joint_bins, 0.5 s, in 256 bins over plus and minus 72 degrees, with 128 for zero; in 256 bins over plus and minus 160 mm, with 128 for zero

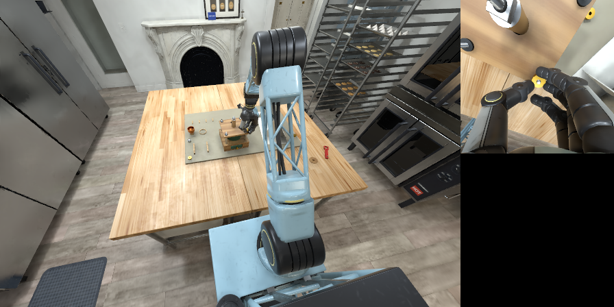R joints 2 39 -9 95 7 47 51, 762 -103 1088, 0 0 -100, 43 -90 0, 15, tips 0 -17 174, 30 6 177, 0 21 178, -30 -3 172. Torso joints 645. Base. Camera 15 186 1792, 62 -14 -77, -22 -98 0

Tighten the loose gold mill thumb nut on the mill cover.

123 128 121 129 135 128 153 1 128 128 128 128 128 128 128 127 127 128 128 128 128 128 128 128
